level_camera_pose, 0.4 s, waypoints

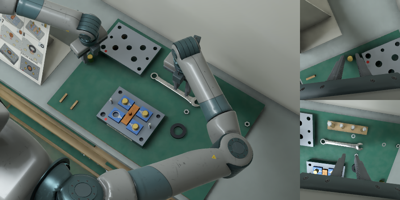R 71 1529 713, -1 100 -1, 82 0 -57, 32. L -266 1612 892, -12 98 13, 76 1 64, 39. Base. Camera 1658, -2 92 40, 100 3 0
R518882428499600499582500443032 L434903473488598513576501564039 B500500500

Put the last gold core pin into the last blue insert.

R541887444500600500582500442032
